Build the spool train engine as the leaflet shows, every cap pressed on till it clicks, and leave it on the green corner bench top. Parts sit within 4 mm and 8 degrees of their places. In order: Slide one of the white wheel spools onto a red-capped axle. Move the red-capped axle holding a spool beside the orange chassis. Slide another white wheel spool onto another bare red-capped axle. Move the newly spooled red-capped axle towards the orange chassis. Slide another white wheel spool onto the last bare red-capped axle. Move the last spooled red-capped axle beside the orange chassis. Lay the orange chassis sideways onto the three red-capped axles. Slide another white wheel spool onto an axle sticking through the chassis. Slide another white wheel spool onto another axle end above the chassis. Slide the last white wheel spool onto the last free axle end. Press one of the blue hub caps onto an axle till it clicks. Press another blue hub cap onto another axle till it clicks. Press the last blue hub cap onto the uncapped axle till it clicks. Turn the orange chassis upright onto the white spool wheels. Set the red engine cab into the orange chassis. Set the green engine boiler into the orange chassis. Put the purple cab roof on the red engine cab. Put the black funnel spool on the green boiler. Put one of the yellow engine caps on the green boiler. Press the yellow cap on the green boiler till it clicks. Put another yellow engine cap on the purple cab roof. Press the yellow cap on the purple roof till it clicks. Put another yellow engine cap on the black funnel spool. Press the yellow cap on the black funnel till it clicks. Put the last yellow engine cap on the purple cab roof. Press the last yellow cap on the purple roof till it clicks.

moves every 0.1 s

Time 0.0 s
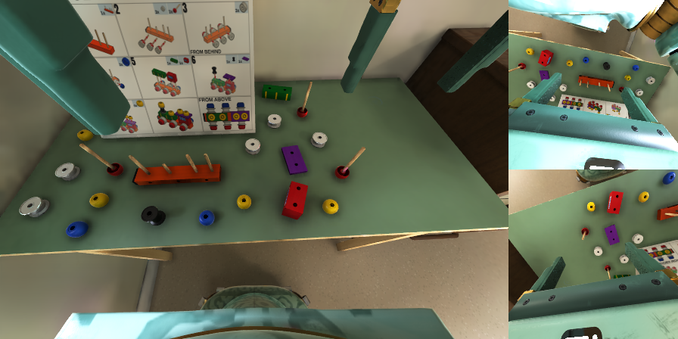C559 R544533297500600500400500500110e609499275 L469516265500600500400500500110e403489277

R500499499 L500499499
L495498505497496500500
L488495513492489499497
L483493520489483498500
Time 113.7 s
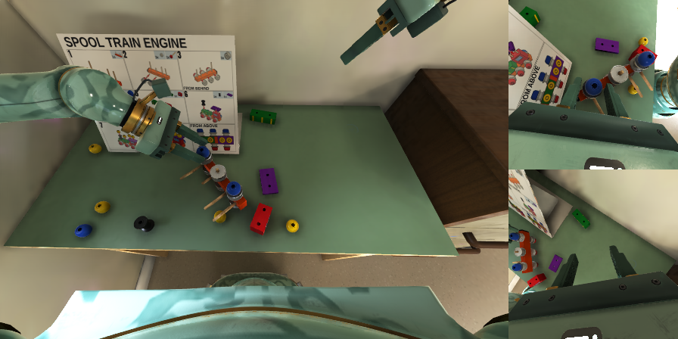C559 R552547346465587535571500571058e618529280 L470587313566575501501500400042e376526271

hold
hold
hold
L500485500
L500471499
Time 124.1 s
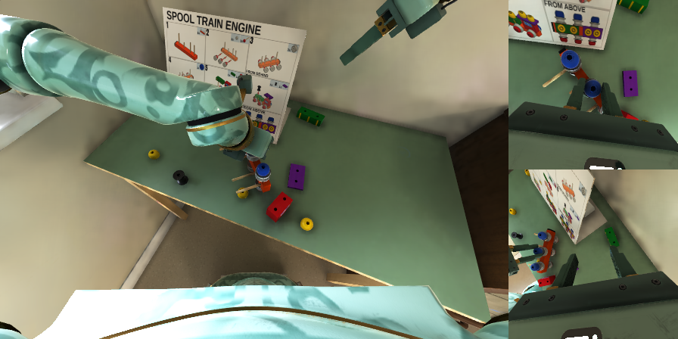C559 R552547346465587535571500571058e618529280 L501587316525586544587500451029e418523301

L500504499
L500505500
L499506499
L499509500
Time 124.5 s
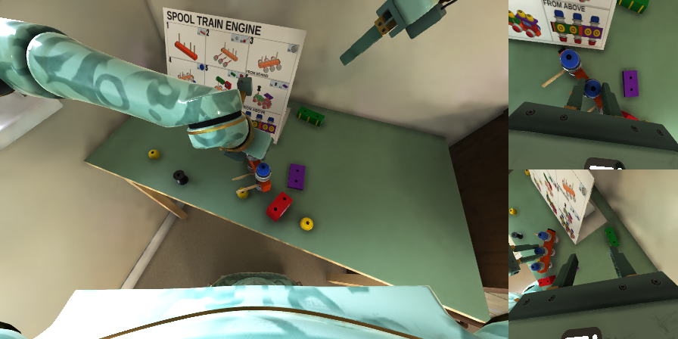C559 R552547346465587535571500571058e618529281 L502588316525586545587500451029e418524301

L499510500
hold
L499510499
L499510499498500501500
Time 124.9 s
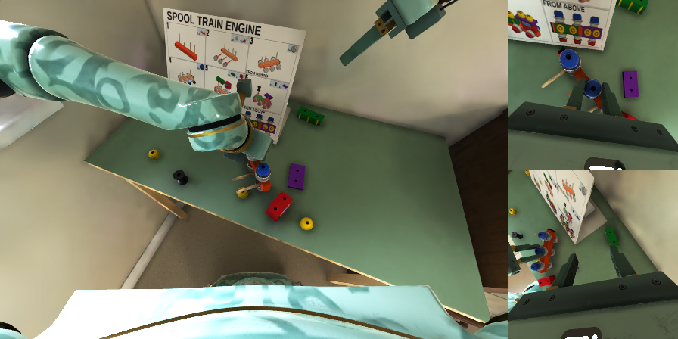C559 R552547346465587535571500571058e618529281 L502588316526585545587500450029e418525302

hold
hold
L498505500
L498501500e501496500
L499500500
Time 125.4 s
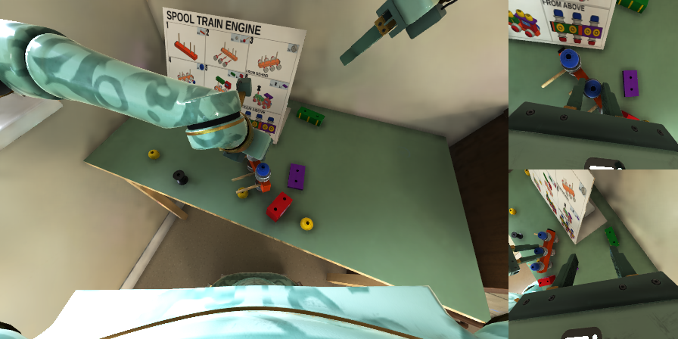C559 R552547346465587535571500571058e618529280 L501587316525586544587500450029e418524301

L500500499499500501513
L499500499500500501500
hold
L500499500
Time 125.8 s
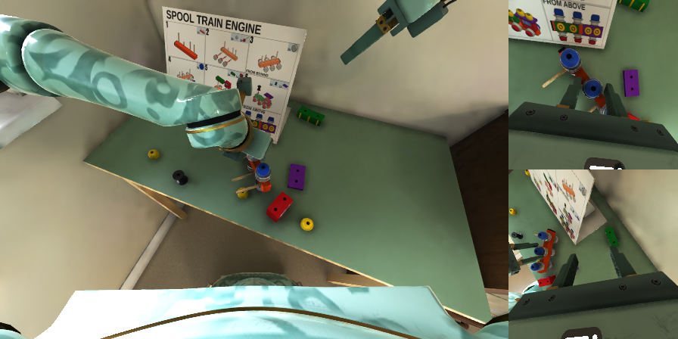C559 R552547346465587535571500571058e618529280 L501587316525586544587501450042e418523301

hold
hold
hold
L496490497501502499500
L492482495502505499500
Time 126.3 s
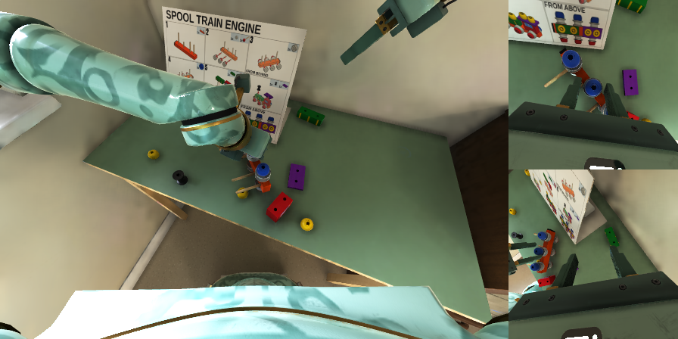C559 R552547346465587535571500571058e618529280 L500585315526586544586500448042e417522300

L490488494504511497500
L489499493507518495503
L489506493508521494500
L490507493507521493520
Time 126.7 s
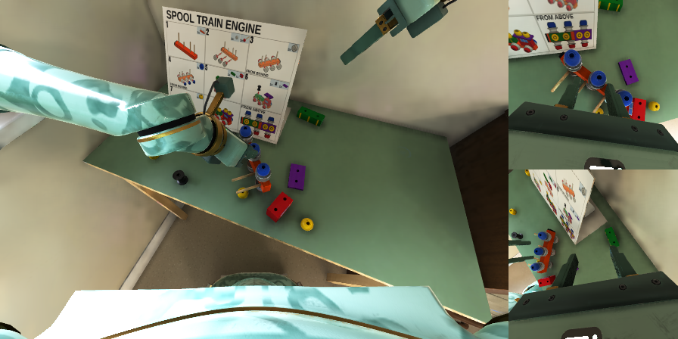C559 R552547346465587535571500571058e618529280 L496584312544579543569501428059e403525295

L490508492507521492500e461519476
L490509492506521492516e464516474
L491509492505520492500e470513475
L493508493504518492500
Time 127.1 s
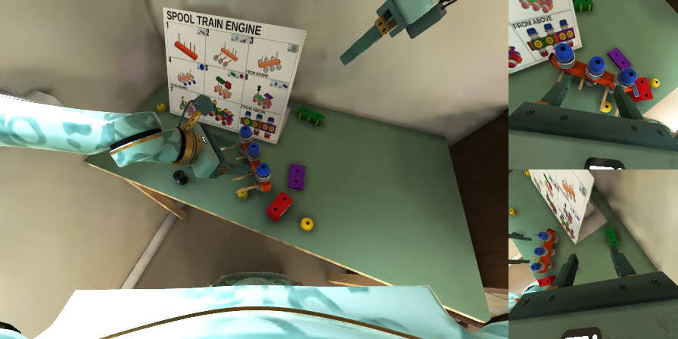C559 R552547346465587535571500571058e618529280 L492588309565569532544501410078e387533285

L495505494503514494500
L496503496502510496500
hold
L499500499500501499500
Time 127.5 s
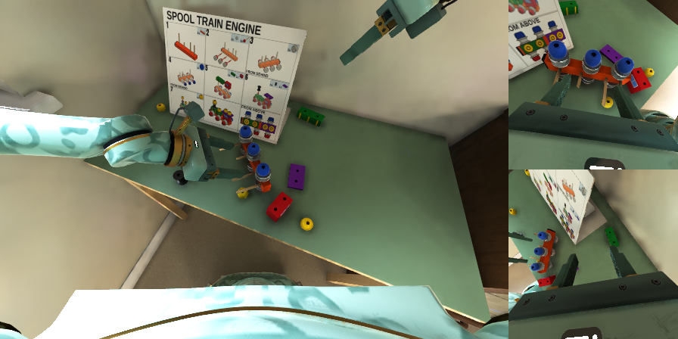C559 R552547346465587535571500571058e618529280 L490590308572564526533501406078e383534280

hold
hold
L505514500
L510527501
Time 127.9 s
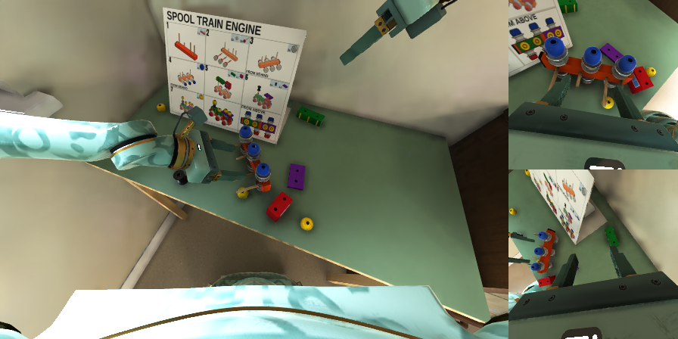C559 R552547346465587535571500571058e618529280 L492594308572564525533501405078e383536281

L511525502
L510516502500499500500
L507508502
L504504501
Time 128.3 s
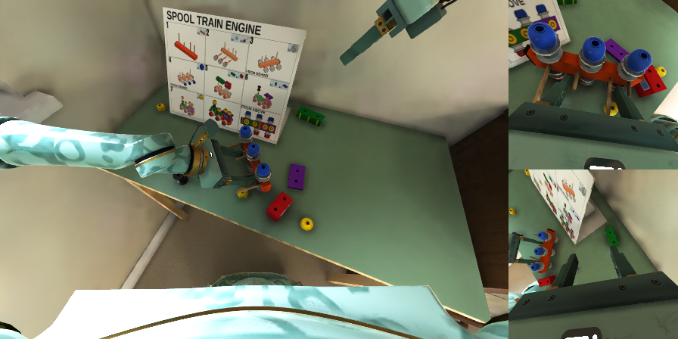C559 R552547346465587535571500571058e618529280 L495600309572564526533500406078e387544284

L502502500
hold
hold
L500499499500500500460
L500499500500500500460
